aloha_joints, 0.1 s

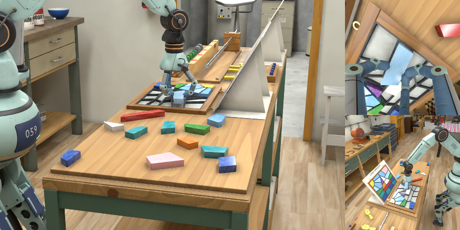R joints -33 39 94 -7 42 -149, 441 291 47, 0 -1 -100, -99 -11 0, 24, tips 0 -37 135, 12 8 130, -2 9 133. Torso joints 289. Base. Camera 854 -1368 519, -23 93 -30, 97 25 0
[-0.571, 0.674, 1.643, -0.115, 0.726, -2.594, 0.17, 0.000, -0.037, 0.135, 0.012, 0.008, 0.130, -0.002, 0.009, 0.133, 0.289, 0.000, 0.000, 0.000]

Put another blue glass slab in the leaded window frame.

[-0.574, 0.681, 1.648, -0.129, 0.713, -2.573, 0.06, 0.000, -0.016, 0.125, 0.007, -0.005, 0.122, -0.002, -0.009, 0.126, 0.289, 0.000, 0.000, 0.000]
